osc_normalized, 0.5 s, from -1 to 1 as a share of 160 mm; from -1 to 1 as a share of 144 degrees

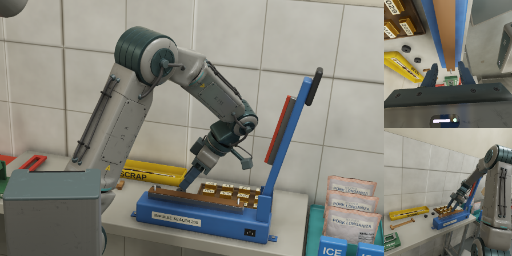R 365 -266 965, 19 51 -84, -93 36 0, 43. Base. Camera -885 -93 1602, 92 -13 -36, -12 -99 5

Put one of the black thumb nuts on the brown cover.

[0.686, 0.003, 0.066, -0.123, 0.048, 0.000, 0.21, 0.000, 0.000, 0.000]
